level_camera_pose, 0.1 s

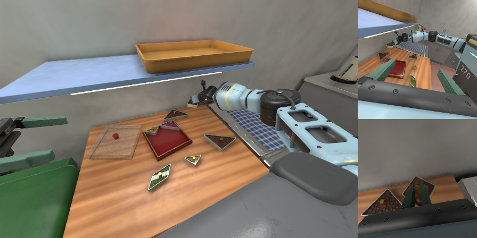R 103 439 717, -31 61 73, 92 1 38, 13. L -278 200 178, 87 22 43, 45 -5 -89, 110. Base. Camera 544, 0 65 76, 100 0 0
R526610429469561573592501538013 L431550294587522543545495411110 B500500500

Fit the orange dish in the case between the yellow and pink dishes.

R518607420467562572591502540000
